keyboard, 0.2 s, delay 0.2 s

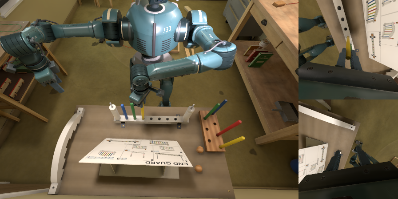R -392 477 346, 0 100 1, -49 -1 87, 48. L -32 574 309, 0 100 -1, -51 -1 -86, 15. Base. Camera 807, 0 87 50, 100 -1 0

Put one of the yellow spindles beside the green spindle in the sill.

L> z17
